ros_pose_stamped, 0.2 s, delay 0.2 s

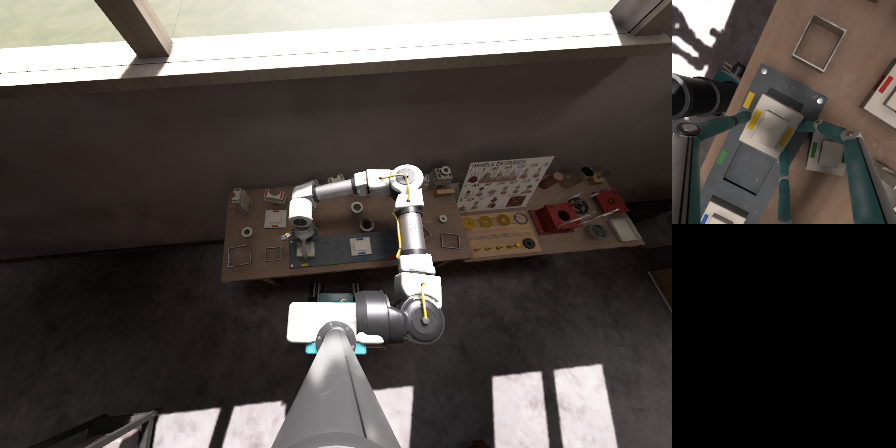R 329 140 67, -9 6 -99, 99 6 -9, 64, tips 0 -61 199, 23 14 200, -23 14 200. Base. Camera 46 -2 1060, 36 0 -93, 1 -100 0
pose: {position: {x: 0.3292, y: 0.1403, z: 0.0671}, orientation: {x: -0.684, y: -0.727, z: 0.011, w: 0.053}}
gripper: {position: 0.0639}
thumb: {thumb_x: 0.0000, thumb_y: -0.0608, thumb_z: 0.1990}
index: {index_x: 0.0232, index_y: 0.0140, index_z: 0.2001}
middle: {middle_x: -0.0231, middle_y: 0.0141, middle_z: 0.2003}
base: {forward: 0.0000, left: 0.0000, turn_left: 0.000}

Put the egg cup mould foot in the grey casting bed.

pose: {position: {x: 0.3234, y: 0.1558, z: 0.0536}, orientation: {x: -0.665, y: -0.744, z: 0.010, w: 0.059}}
gripper: {position: 0.0494}
thumb: {thumb_x: 0.0000, thumb_y: -0.0354, thumb_z: 0.1979}
index: {index_x: 0.0121, index_y: -0.0045, index_z: 0.1947}
middle: {middle_x: -0.0122, middle_y: -0.0028, middle_z: 0.1956}
